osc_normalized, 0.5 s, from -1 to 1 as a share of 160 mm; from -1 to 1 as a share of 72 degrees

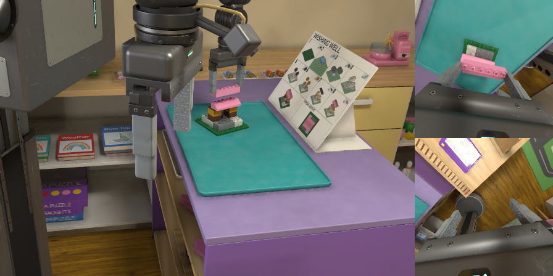R 451 -368 1190, 0 0 -100, 0 -100 0, 110. L 329 530 929, 0 -1 -100, -60 -80 0, 95. Base. Camera 610 -820 1437, -21 87 -45, 96 26 5

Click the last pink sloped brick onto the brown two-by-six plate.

[0.000, 0.000, 0.000, 0.000, 0.000, 0.000, -1.00, -0.124, 0.204, -0.146, 0.006, 0.001, -0.033, -0.57, 0.000, 0.000, 0.000]
